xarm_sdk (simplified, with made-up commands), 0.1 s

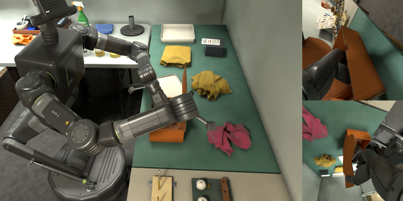R 620 -154 1017, 22 96 -15, -46 -3 -88, 30, tips 15 15 124, 16 78 125, 6 43 74, -10 41 66, -21 39 60. L 535 -48 801, 43 11 -90, -25 97 0, 27, tips 15 -18 124, 15 -74 125, 6 -45 63, -10 -42 56, -22 -42 51. Base. Camera 606 -821 1609, -13 73 -67, 99 15 -3
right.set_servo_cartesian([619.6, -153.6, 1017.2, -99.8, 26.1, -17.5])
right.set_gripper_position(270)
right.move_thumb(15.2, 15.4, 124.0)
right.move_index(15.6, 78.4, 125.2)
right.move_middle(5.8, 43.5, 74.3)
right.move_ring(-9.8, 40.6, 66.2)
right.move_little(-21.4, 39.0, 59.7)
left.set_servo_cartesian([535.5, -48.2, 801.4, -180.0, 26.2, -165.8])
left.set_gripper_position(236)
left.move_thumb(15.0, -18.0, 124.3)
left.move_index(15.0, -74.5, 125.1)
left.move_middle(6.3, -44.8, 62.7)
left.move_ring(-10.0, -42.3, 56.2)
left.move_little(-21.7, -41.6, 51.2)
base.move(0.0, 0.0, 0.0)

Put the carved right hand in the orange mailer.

right.set_servo_cartesian([619.2, -150.1, 1016.8, -99.7, 26.1, -17.5])
right.set_gripper_position(273)
right.move_thumb(15.2, 14.9, 124.2)
right.move_index(15.6, 78.6, 125.2)
right.move_middle(5.8, 43.4, 73.7)
right.move_ring(-9.9, 40.9, 66.2)
right.move_little(-21.2, 39.0, 60.0)
left.set_servo_cartesian([535.5, -48.0, 798.9, -179.9, 26.2, -165.7])
left.set_gripper_position(101)
left.move_thumb(15.2, -28.4, 122.4)
left.move_index(16.0, -64.6, 123.3)
left.move_middle(6.3, -44.3, 63.4)
left.move_ring(-10.5, -41.8, 56.6)
left.move_little(-21.0, -40.7, 52.0)
base.move(0.1, -0.1, 0.0)
